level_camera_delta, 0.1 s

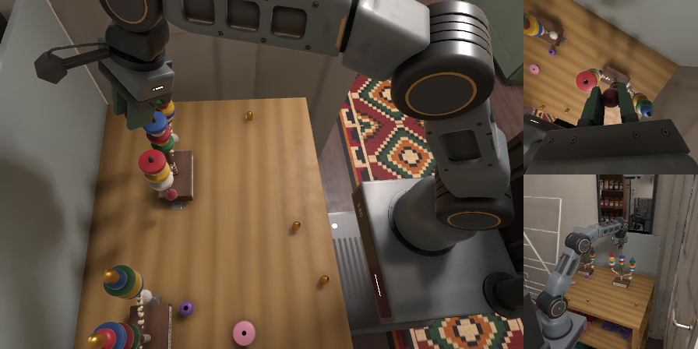R -173 416 305, -29 94 -20, -68 -5 73, 24. Base. Camera 716, 5 90 44, 100 -6 0

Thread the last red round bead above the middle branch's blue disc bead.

R522498534501513501476
